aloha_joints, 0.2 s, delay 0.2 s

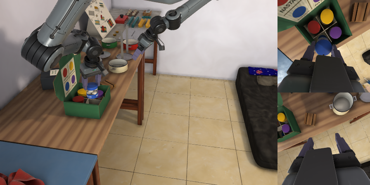R joints -9 58 -59 124 17 -51 48, 291 -211 201, 51 11 -85, 21 -98 0, 76. L joints 20 39 -68 108 -48 -61 100, 313 122 156, 23 -7 -97, -30 -95 0, 56. Torso joints 690. Base. Camera -506 837 775, 51 -68 -53, -80 -60 0
[0.353, 0.681, -1.185, 1.887, -0.836, -1.056, 1.745, 0.59, -0.160, 1.008, -1.025, 2.167, 0.301, -0.898, 0.841, 0.81, 0.690, 0.000, 0.000, 0.000]

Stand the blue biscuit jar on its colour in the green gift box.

[0.364, 0.671, -1.275, 1.788, -0.635, -1.003, 1.605, 0.55, -0.161, 1.009, -1.024, 2.167, 0.301, -0.898, 0.842, 0.81, 0.690, 0.000, 0.000, 0.000]
